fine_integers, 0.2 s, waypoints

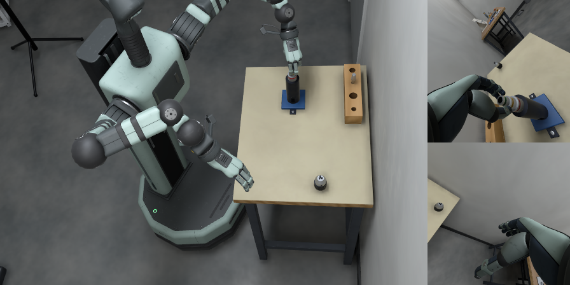R 497 -200 396, 0 0 -100, 100 0 0, 81, tips 13 -10 103, 18 89 104, 3 90 105, -11 90 102. L 399 341 195, 5 0 -100, -65 76 -3, 23, tips 12 -21 104, 20 -57 105, 5 -56 105, -8 -35 47. Base. Camera 941 -670 1611, -38 37 -84, 85 50 -16
49674,-20001,39580,-22214,-22208,33,8060,1253,-1034,10329,1775,8897,10428,330,8961,10529,-1055,8989,10218,39857,34122,19525,-10685,29086,-287,2277,1238,-2129,10442,1987,-5685,10543,534,-5647,10512,-842,-3518,4749,0,0,0

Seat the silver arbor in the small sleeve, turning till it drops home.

49718,-19976,39571,-22217,-22210,12,8060,1251,-1033,10330,1776,8897,10428,329,8961,10529,-1056,8988,10219,39873,34106,19584,-10685,29084,-294,2351,1256,-2155,10440,1983,-5658,10539,531,-5587,10513,-842,-3373,5307,0,4,0
